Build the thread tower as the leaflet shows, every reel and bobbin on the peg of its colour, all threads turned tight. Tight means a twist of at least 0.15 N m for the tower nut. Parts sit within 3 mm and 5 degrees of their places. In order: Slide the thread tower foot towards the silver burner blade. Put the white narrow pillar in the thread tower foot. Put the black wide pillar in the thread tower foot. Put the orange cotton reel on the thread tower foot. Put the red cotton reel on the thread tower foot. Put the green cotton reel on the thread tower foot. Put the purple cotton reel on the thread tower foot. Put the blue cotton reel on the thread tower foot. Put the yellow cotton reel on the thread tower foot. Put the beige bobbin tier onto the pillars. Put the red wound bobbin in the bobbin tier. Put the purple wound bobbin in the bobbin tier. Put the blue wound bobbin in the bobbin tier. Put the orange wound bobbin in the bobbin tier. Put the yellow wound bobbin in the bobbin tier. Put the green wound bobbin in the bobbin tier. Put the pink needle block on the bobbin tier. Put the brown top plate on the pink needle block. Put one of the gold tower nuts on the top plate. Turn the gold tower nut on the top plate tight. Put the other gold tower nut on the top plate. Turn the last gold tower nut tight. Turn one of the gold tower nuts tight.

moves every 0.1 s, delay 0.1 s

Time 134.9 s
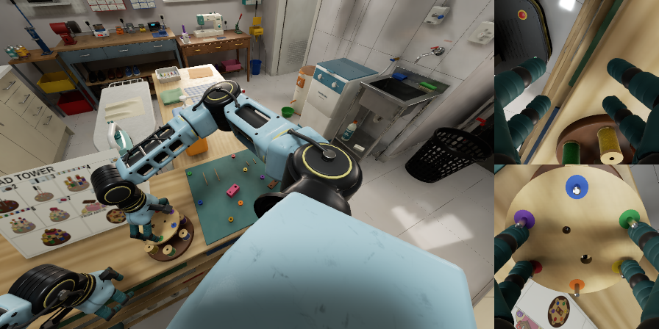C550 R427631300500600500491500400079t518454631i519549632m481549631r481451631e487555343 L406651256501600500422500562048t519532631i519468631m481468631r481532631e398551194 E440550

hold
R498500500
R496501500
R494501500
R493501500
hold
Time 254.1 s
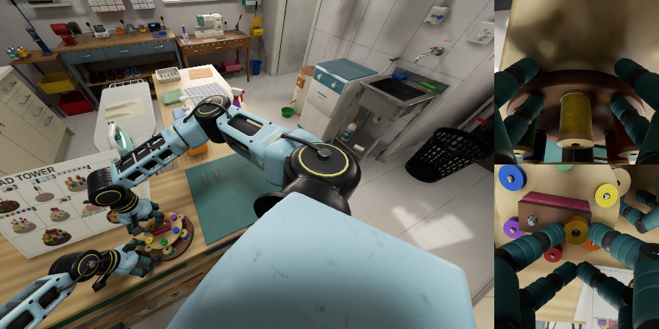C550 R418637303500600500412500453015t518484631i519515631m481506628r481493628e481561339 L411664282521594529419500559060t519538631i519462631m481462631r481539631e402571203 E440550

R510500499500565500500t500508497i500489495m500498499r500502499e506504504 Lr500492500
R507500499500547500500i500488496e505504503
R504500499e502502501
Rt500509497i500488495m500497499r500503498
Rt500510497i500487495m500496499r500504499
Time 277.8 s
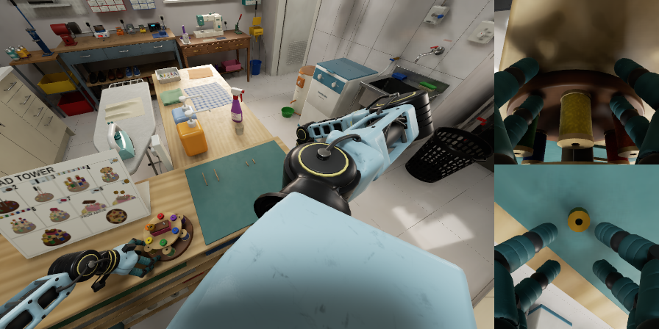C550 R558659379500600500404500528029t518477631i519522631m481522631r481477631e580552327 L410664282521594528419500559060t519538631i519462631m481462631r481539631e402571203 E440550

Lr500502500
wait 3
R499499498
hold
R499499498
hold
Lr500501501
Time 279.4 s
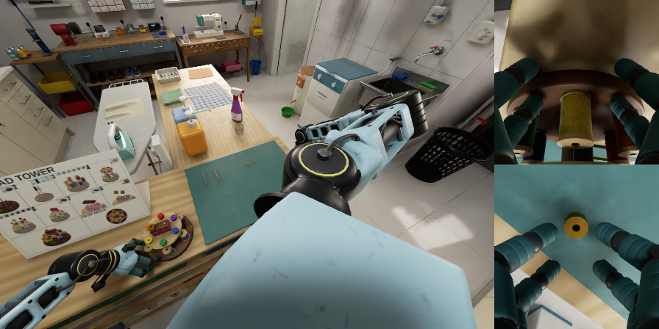C550 R557662379500600500404500528029t518477631i519522631m481522631r481477631e578553328 L410664282521594528419500559060t519538631i519462631m481462631r481539631e402571203 E440550

Lr500501500
Lm500497500
Rt500506500i500495500m500495500r500506500
hold
Rt500506500 Lm500498501
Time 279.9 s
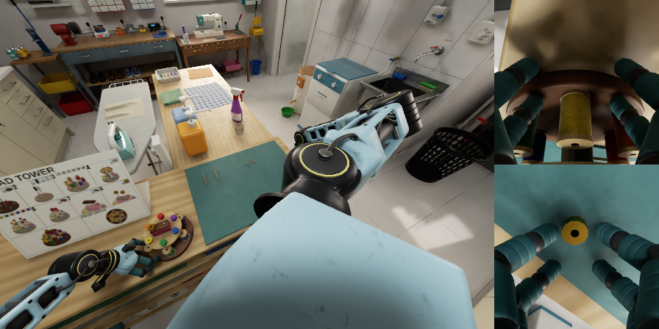C550 R557664379500600500404500528024t518480631i519520631m481521631r481479631e577554330 L410664282521594528419500559060t519538631i519462631m481461631r481538631e402571203 E440550

Rt500504500i500495500m500495500r500505500 Lr500500501
Rt500502499i500498499m500498499r500503499
Rt500505498i500493498m500494498r500507498
Rt500508496i500488495m500490496r500511495
R500499499t500508497i500487495m500490496r500511496
Rt500509497i500486495m500492497
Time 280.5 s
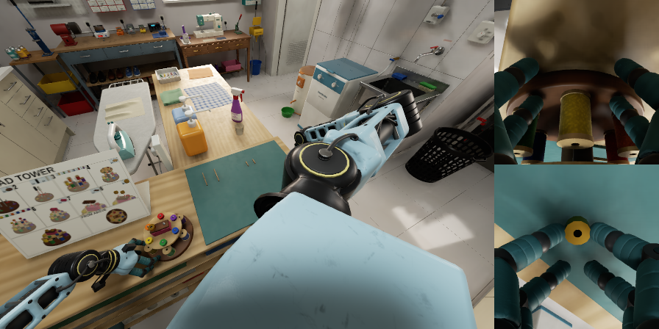C550 R557664379500600500404500528017t518484631i519517631m481513629r481489630e577554330 L410664282520594528419500559060t519538631i519462631m481461631r481538631e402571203 E440550

hold
hold
R498489498 Lm500499501
R494479496
R479469488500501500500
R464466479e510488486
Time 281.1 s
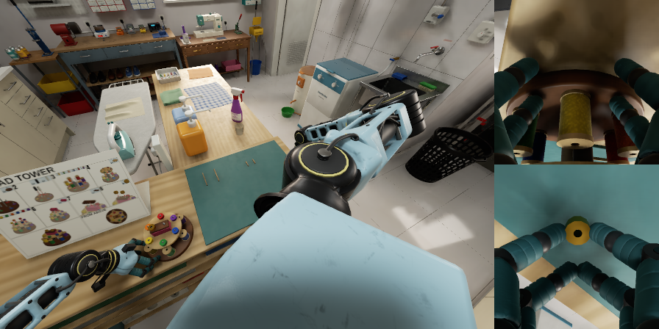C550 R557662379500600500404500528016t518485631i519517631m481507627r481494628e578553329 L410664282520594528419500559060t519538631i519462631m481461631r481538631e402570202 E440550

R450470471e506490491
R442476467500501500500e502493497 Lr500499500
R438483465e496498505
R436487464499501501500
R436489464499501501500
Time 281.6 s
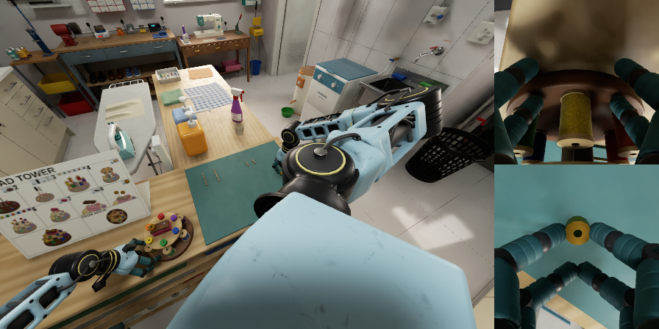C550 R538651368501600501404501529016t518485631i519517631m481507627r481494628e580549326 L410665282521594528419500559060t519538631i519462631m481462631r481539631e402571203 E440550

R437489463 Lr500499500
R437489463
R436489464500501501500
R436489464
R437488464500502501500
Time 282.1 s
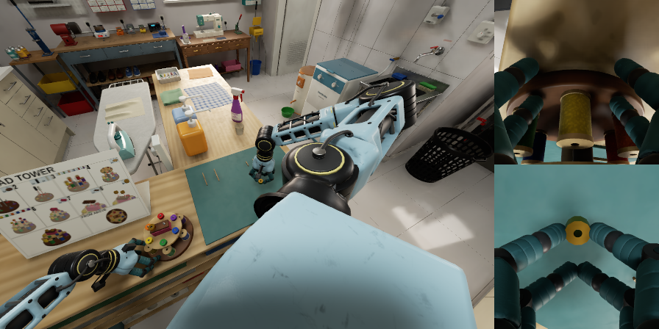C550 R512646353500600500405500530016t518485631i519517631m481507627r481494628e573550334 L410664282521594528419500559060t519538631i519462631m481461631r481538631e402571203 E440550

R438488463 Lm500500501
R438488463 Lr500499500
R437489463499501500500
R437489463e436508529 Lr500498500
R437489464 Lm500500501
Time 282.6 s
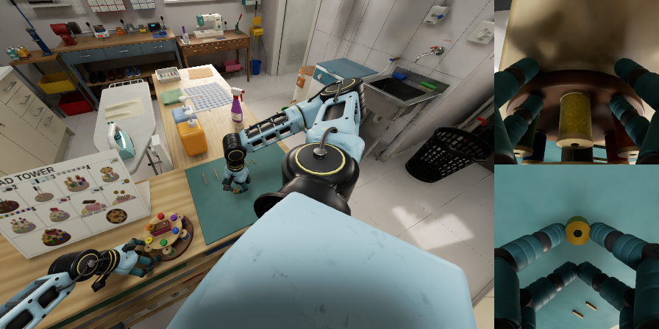C550 R487641339500600500405500532016t518485631i519517631m481507627r481494628e555555348 L410664282521594528419500559060t519538631i519462631m481461631r481538631e402571203 E440550

R437488464500501501500 Lm500501500r500498501
R438488464
R438489463500501501500 Lm500501500
R438489463500501501500e426501498
R437489463
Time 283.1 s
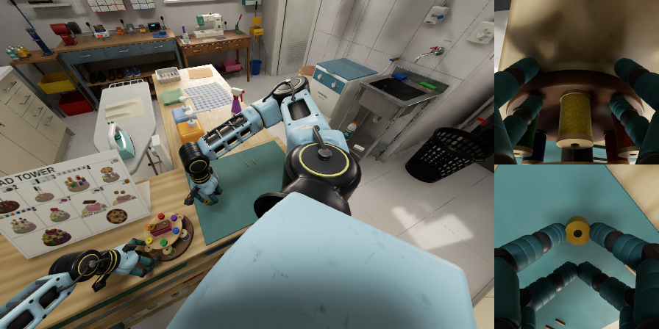C550 R461637324500600500406500534016t518485631i519517631m481507627r481494628e526557355 L410664282520594528419500559060t519538631i519462631m481461631r481538631e402571203 E440550

R437488463500501501500
R439489464
R448490469499501501500 Lm500502501
R460493476
R476495486
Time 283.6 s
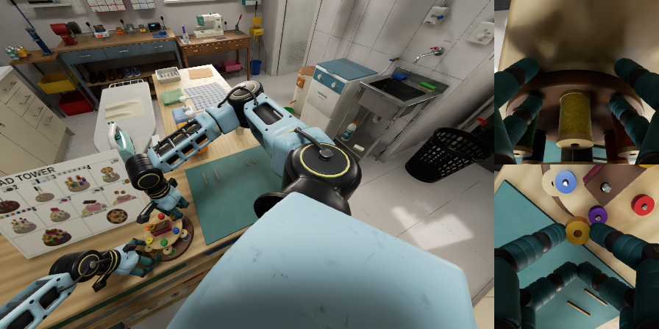C550 R436633310501600500406500535016t518485631i519517631m481507627r481494628e498558349 L411664282520594529419500559060t519538631i519462631m481461631r481538631e403571203 E440550

hold
hold
R500500500
Lm500502501
hold
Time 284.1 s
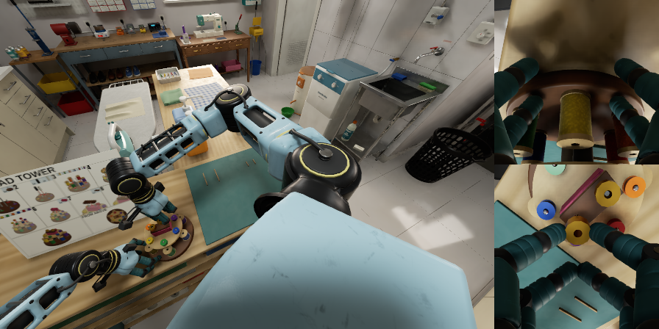C550 R430632306500600500406500535016t518485631i519517631m481507627r481494628e492558346 L411664282520594529419500559060t519538631i519462631m481461631r481538631e402571203 E440550

R500500500 Lm500503501
hold
R500500501t500507498i500486495
hold
Lr500497500
hold
R501500500
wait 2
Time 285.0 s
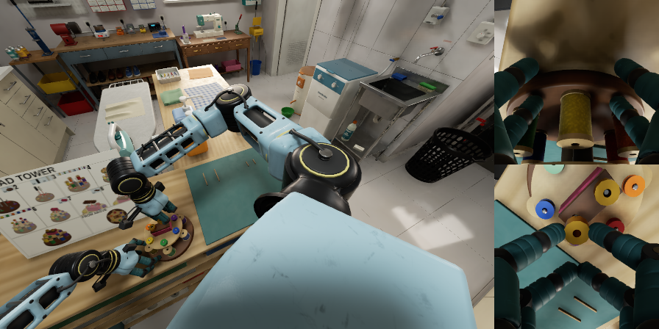C550 R430632306500600500406500535016t518484631i519516631m481507627r481494628e493559346 L411664282521594528419500559060t519538631i519462631m481462631r481538631e403571203 E440550

R500504500501500500500
R500508499501500499500
R500510499
R500510499
R500509500e498501499
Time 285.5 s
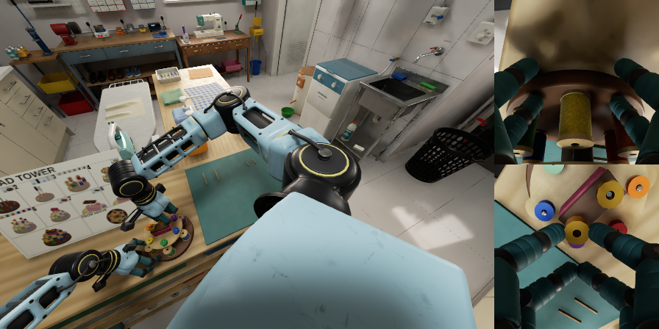C550 R430634306501600500406500535016t518484631i519516631m481507627r481494628e492559346 L411664282521594528419500559060t519538631i519462631m481462631r481538631e403571203 E440550

R501508500 Lm500504501
R501506500
Lr500496501
hold
hold
R503501499500515500500
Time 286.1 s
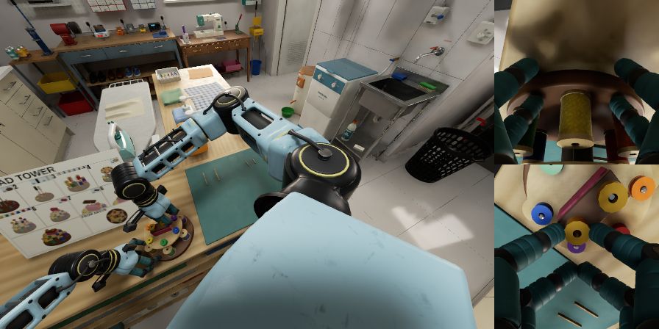C550 R430637306500600500406500535016t518485631i519517631m481507627r481494628e492560346 L411664282521594528419500559060t519538631i519462631m481462631r481539631e403570203 E440550

R505501497500532500500 Lm500504500r500496500
R507501495500549500500i500488496m500498500r500501500
R508501494500560500500m500499500e503504501
R507500492500565500500t500506498e501503500
R505500490500568500500i500490497m500500499r500500499e498504498
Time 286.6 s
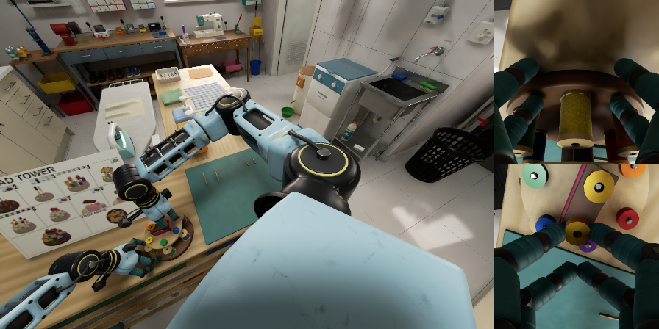C550 R432637305500600500431500573015t518485631i519516631m481508628r481493628e493561346 L411664282521594529419500559060t519538631i519462631m481462631r481538631e402570203 E440550

R503500489500569500500t500505499i500491497m500501500r500499500e498506498
R501500489500568500500t501504499e497507497 Lr500495500
R499501491500562500500e497507497
R498500493500550500500i500493497e497506497
R499500498500514500500t500502499i500498499e499502499
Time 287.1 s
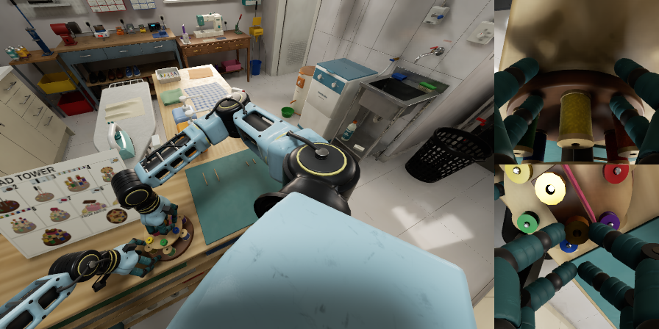C550 R433637301500600500519500598015t519485631i519516631m481508628r481493628e492563346 L411664282521594529419500559060t519538631i519462631m481462631r481538631e402570203 E440550

R501500504500475500500t499499500i500502500m500501500r500499500
R502500509500444500500t499497500i500504500m500503500r500497500
R501500512500429500500m500504500r500496500e503493503
R498500512500424500500t500498500e501492502 Lr500495500
R495499512500422500500i500499500m500503501r500495501e499492501
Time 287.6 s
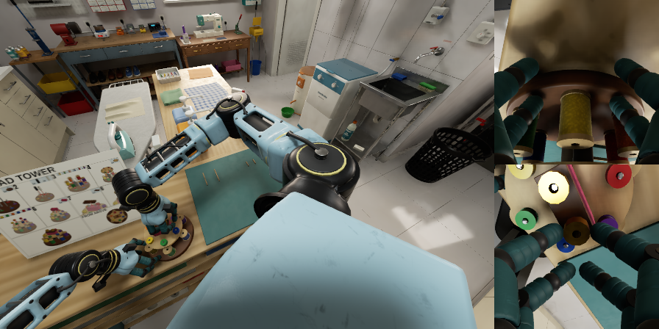C550 R433637303500600500491500600021t518482631i519519631m481511628r481490628e493563346 L411664282521594529419500559060t519538631i519462631m481462631r481538631e403571203 E440550

R493499509500424500500i500499501m500505502r500494502e496493499 Lm500505501
R492499507500430500500t501505500i500496501m500502503r500497503e493494497
R493499504500450500500i500496500
R497500502500476500500t500504499i500496499m500499500r500502500
R502500499500511500500t500508496i500488495m500489496r500511496
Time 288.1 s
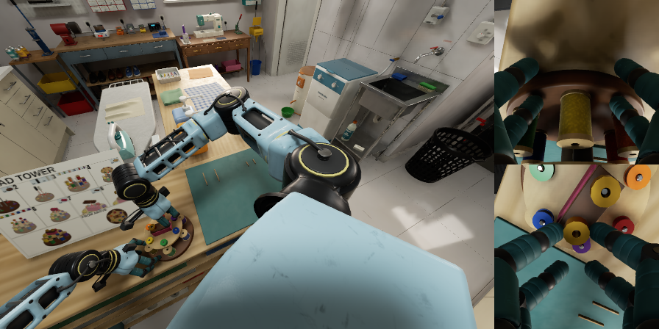C550 R430637306500600500411500546018t519483632i519517631m481515630r481485631e492560346 L411664282521594528419500559060t519538631i519462631m481462631r481538631e403571203 E440550

R506500496500541500500t500510495i500485494m500487494r500514494 Lr500494500
R508500493500563500500i500487495m500490496r500510496e503504501
R508499491500573500500i500485494m500493497r500507497e503505501
R506499489500577500500t500510497e500506499
R504499488500578500500i500484494e498506498 Lm500506500
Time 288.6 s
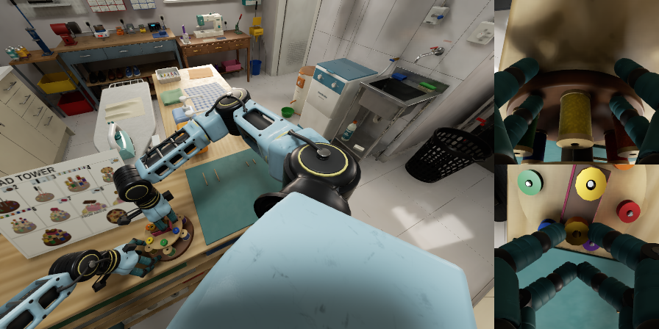C550 R432637305500600500444500583014t519485630i519516630m481506627r481494627e493561346 L411664282521594528419500559060t519538631i519462631m481461631r481538631e403571203 E440550

R501499488500577500500
R499500490500567500500t500508497i500489496m500496498r500505498
R499500496500528500500t500503499i500496499m500499500r500502500
R501500502500483500500t500499500i500501500m500501500r500499500
R502499508500447500500t500497500i500503500m500503500r500497500e503493503
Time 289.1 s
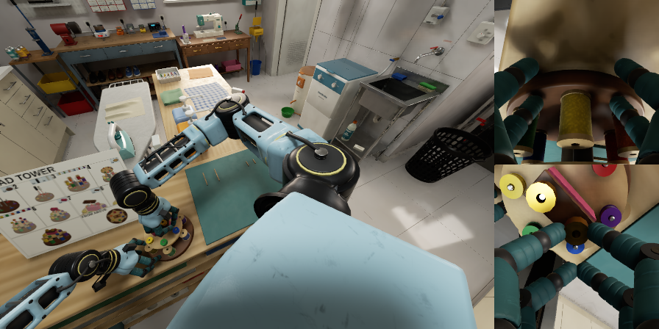C550 R433637301500600500535500594015t519484631i519515631m481507627r481494628e492564345 L411664282521594529419500559060t519538631i519462631m481462631r481538631e403570203 E440550

R501500511500430500500i500503500m500503500r500497500e502490503
R498500512500424500500e501491502
R495500512500423500500e498493500
R493500510500424500500m500505501r500494501e497495499
R491500507500430500500t500504500i500496500m500505503r500495503e495495498 Lr500493500
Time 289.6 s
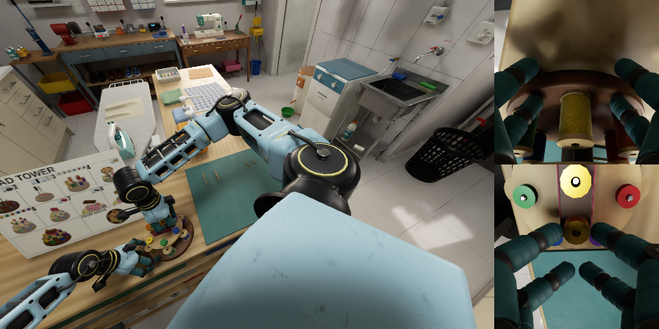C550 R432637304501600500450500586021t519482631i519519631m481510628r481491628e493561346 L411664282521594528419500559060t519538631i519462631m481462631r481538631e402571203 E440550

R494500504500450500500t500506498i500491497m500497500r500503500
R497500502500476500500t500514495i500478491m500482493r500518493
R502499499500511500500t500521490i500469483m500471484r500529483
R506499496500541500500t500517492i500473486m500479488r500522487
R508499493500563500500t500517493i500475488m500483491r500517491e503504501
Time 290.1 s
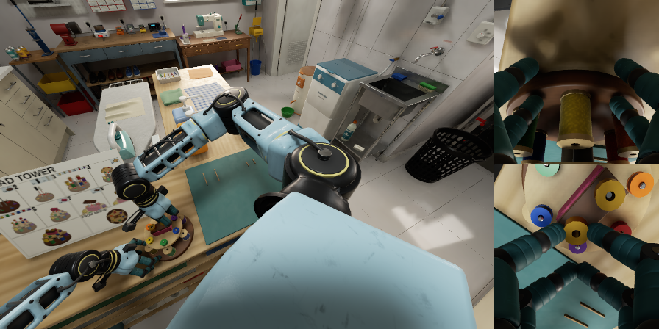C550 R430637306500600500410500543014t519485630i519515630m481505627r481495627e492560346 L411664282521594529419500559060t519538631i519462631m481462631r481538631e403571203 E440550

R508499491500573500500t500514494i500478490m500486493r500514493e503505501 Lm500507501
R506499489500577500500t500513495i500480491m500488494r500513494e500506499
R504499488500578500500t500512496i500482492m500490495r500511495e498506498
R500499488500576500500t500511496i500483493m500491496r500510495e497508497
R498500489500567500500t500508497i500488495m500494497r500507496e496505497
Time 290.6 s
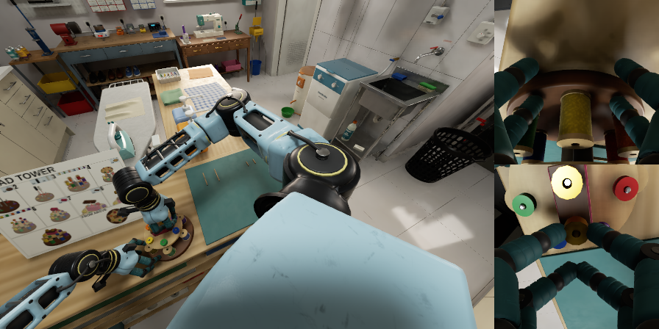C550 R433637303501600500485500599014t519485630i519515630m481505628r481494628e493562346 L411664282521594528419500559060t519538631i519462631m481462631r481538631e403570203 E440550

R499500495500528500500t500503499i500496499m500498499r500503499 Lm500507500
R501500502500484500500t500499500i500501500m500501500r500499500
R502499508500448500500t500497500i500503500m500503500r500497500
R501500512500430500500r500497500 Lr500492500
R498500512500423500500e501492502
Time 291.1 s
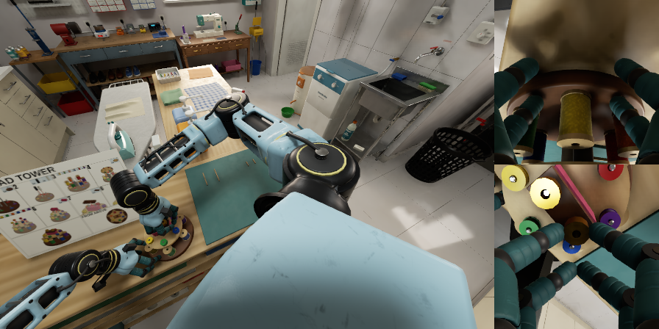C550 R433637302501600500512500599018t519483630i519517631m481508628r481493628e492563346 L411664282521594528419500559060t519538631i519462631m481462631r481539631e403571203 E440550

R495500512500422500500e499491501
R493500510500424500500m500504501r500495501e496492499
R491499507500430500500t500503501i500496501m500506503r500495503e495495498
R494500504500450500500m500505503e496498498
R497500502500476500500t500501500e498499499
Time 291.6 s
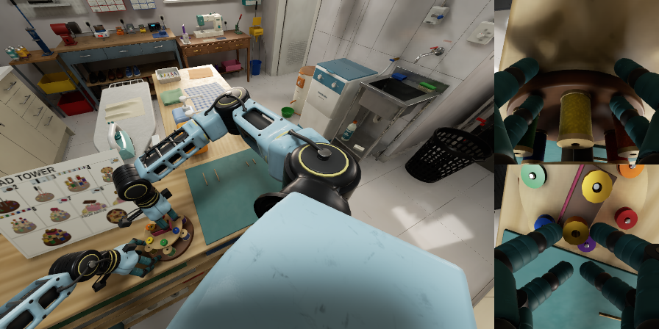C550 R431637306500600500419500559020t518482631i519518631m481511629r481488629e492560346 L411664282521594528419500559060t519538631i519462631m481462631r481538631e403571203 E440550

R502500499500512500500t500506497i500490496m500491497r500510496
R506500496500541500500t500513494i500479490m500480491r500520490
R508500493500562500500t500514494i500479489m500480490r500520490e503505501
R509500491500573500500i500480491m500486493r500513494e503504501
R507499489500577500500t500512496i500482492m500489495r500510495e501505500
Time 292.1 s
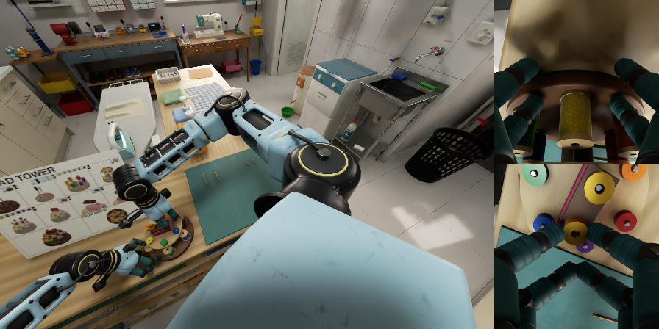C550 R432637305501600500428500569014t518484630i519515631m481506628r481495627e492561346 L411664282521594528419500559060t519538631i519462631m481462631r481538631e403571203 E440550

R504499487500578500500i500483493m500490496r500510496e498506498
R500499487500576500500t500511497i500484493m500491496r500509496e495507496 Lm500508500r500492501
R498500488500570500500t500510496i500485493m500492496r500508496e495507496
R498500492500550500500t500508497i500486494m500493497r500506497
R498500496500528500500t500507498i500488495m500495498r500504498 Lr500491500
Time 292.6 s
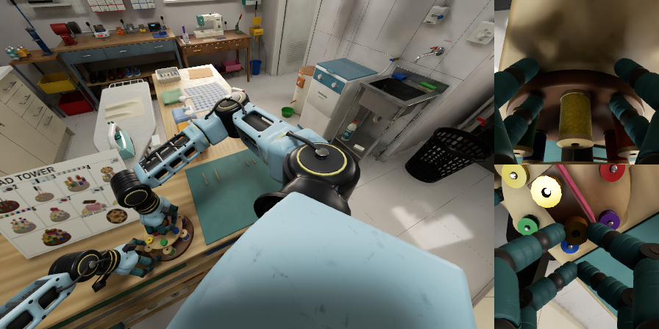C550 R433637301501600500526500597015t518484630i519515631m481506628r481494628e492563345 L411664282520594529419500559060t519538631i519462631m481462631r481538631e402570203 E440550

Rt500506499i500489496m500496499r500503499
Ri500490496m500497498
Rt500505498i500491496m500498499r500502499
R500500500t500504498i500493497m500499499r500501499
R501500502500488500500t500502499i500496499m500499500r500501500
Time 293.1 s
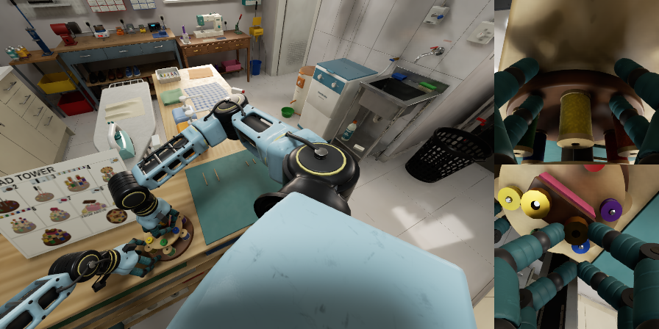C550 R432637300501600500549500587015t518484631i519516631m481507629r481494628e491564345 L411664282520594529419499559060t519538631i519462631m481462631r481538632e402570203 E440550

R502500505500467500500t500500501i500499500m500499500r500501500
R503499508500445500500t500498500i500502500m500502500r500498500 Lr500491499
R502500511500431500500t500496500i500504500m500504500r500496500e503492503
R500500512500425500500e501491502
R497500512500422500500e501491502 Lm500509500
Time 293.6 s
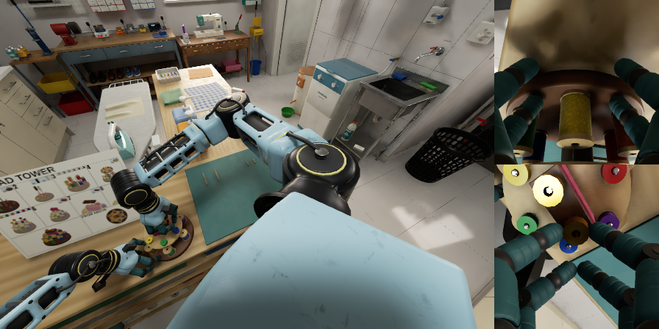C550 R433637302501600500502500600020t518482631i519518631m481509629r481492629e492563346 L411664282520594529419500559060t519538631i519462631m481461631r481538631e402570203 E440550

R494500510500423500500t500501500i500501500m500506501r500494501e498493500
R491499508500425500500t500501500m500507502r500493502e496493499
R492499505500439500500t500505500i500495500m500503502r500497502
R495500503500461500500t500505500
R499500500500494500500t500502500i500498500m500501501r500499501
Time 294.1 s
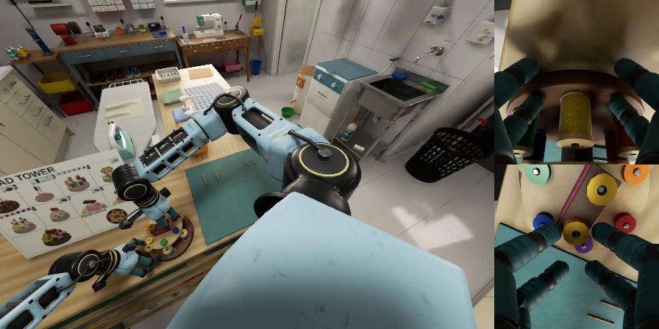C550 R431637306500600501414500552022t518481631i519519631m481516630r481485630e492560346 L411664282521594529419500559060t519538631i519462631m481462631r481538631e402570203 E440550

R504500498500528500500t500505498i500492497m500492497r500507497
R507500495500554500500t500511496i500483493m500483493r500516493
R509500492500569500500t500514494i500479490m500479490r500520490e505505502
R508500490500575500500t500512495i500482492m500486493r500514494e503504501
R505499488500578500500t500512495m500490495r500510496e500505499
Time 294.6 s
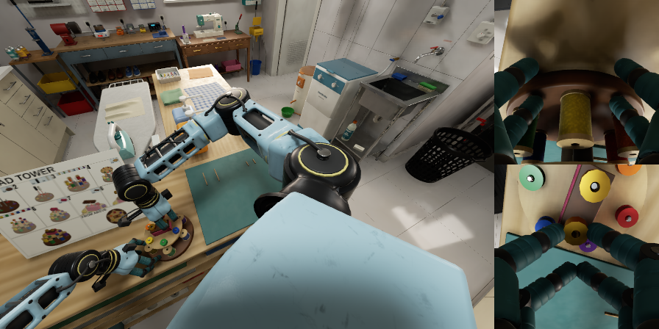C550 R432637305501600500436500577014t518484631i519515630m481506627r481494627e492561346 L411664282521594529419500559060t519538631i519462631m481462631r481538631e402570203 E440550

R502499488500577500500t500511496i500484493m500492496r500509497e497507497
R499500488500575500500i500484494m500492497r500508497e495507496 Lm500510500
R499500492500549500500t500505498i500492497m500496498r500504498
R500500499500505500500t500501500i500500499m500499500r500500499
R502500506500463500500t500498500i500502500m500502500r500498500
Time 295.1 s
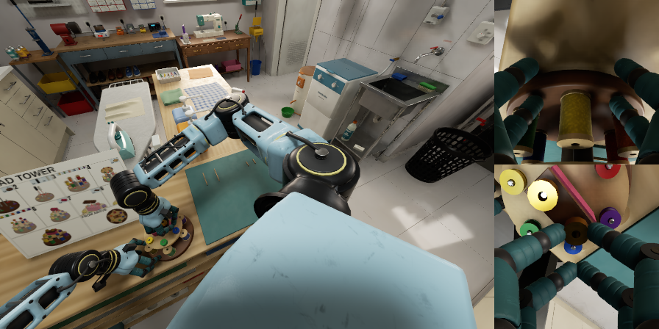C550 R433637301501600500532500595015t518485630i519515631m481506628r481494628e492563345 L411664282521594529419500559060t519538631i519462631m481462631r481538631e403570203 E440550

R502500510500437500500t500497500i500503500m500503500r500497500
R500500512500426500500i500502500e503492503
R497499512500423500500e501492502
R494499511500423500500t500501500e497490500
R491500508500425500500t501500500m500506501r500494501
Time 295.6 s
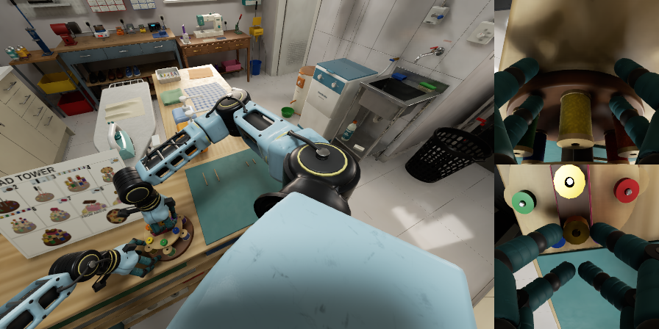C550 R433637304501600500459500591021t518481631i519519631m481509628r481491628e493561346 L411664282521594528419500559060t519538631i519462631m481462631r481538631e402571203 E440550

R492500505500439500500t500504501i500496501m500505503r500495503
R495500503500462500500
R499500500500494500500t500501500i500499500m500504502r500496502
R504500498500527500500t500508496i500487494m500488495r500511495
R507500495500553500500t500516492i500475487m500476488r500523488e503504501
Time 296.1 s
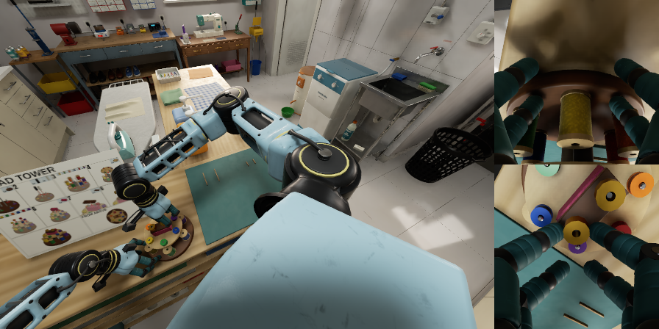C550 R430637306500600501409500541018t518483632i519517632m481514631r481486631e492560346 L411664282521594529419500559060t519538631i519462631m481462631r481538631e402570203 E440550

R508500492500569500500e503504501
R507499490500576500500t500515494i500477490m500486493r500515493e501504500
R505499488500578500500i500479491m500488494r500513494e500506499
R502499488500577500500t500513495i500480491m500489494r500512495e498506498 Lm500510500
R499499488500575500500i500481492m500489495r500511495 Lr500491500
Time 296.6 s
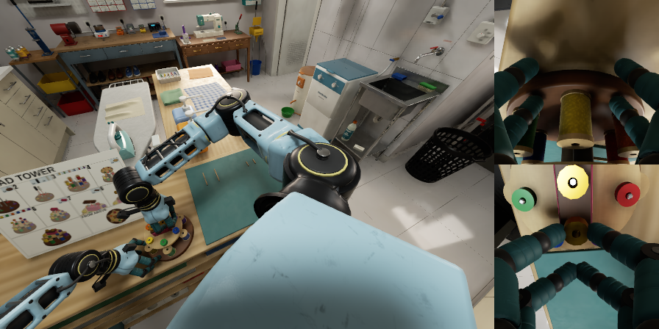C550 R433637303501600500474500597014t518485630i519515630m481505627r481494627e492562346 L411664282521594529419500559060t519538631i519462631m481462631r481538631e402570203 E440550

R499499492500549500500t500506498i500490497m500494498r500505498
R500499499500505500500t500501500i500499500m500499500r500500499
R502500506500464500500t500498500i500502500m500502500r500498500
R502500510500437500500t500497500i500502500m500503500r500497500e503493503
R500500512500426500500m500502499e501491502
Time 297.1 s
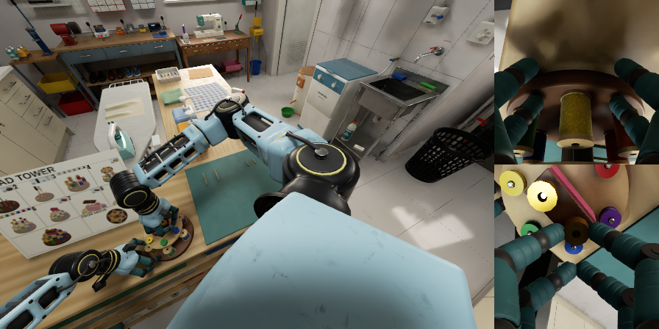C550 R433637301501600500521500598017t518483631i519517631m481507628r481493628e492563345 L411664282521594529419500559060t519538631i519462631m481462631r481538631e403570203 E440550

R496500512499423500500e501492502
R494500511499423500500e498493500
R491500508500425500500t500501500m500502501r500498500e496493499
R492499506500439500500t500504501i500496500m500506504r500495503
R495500503500461500500
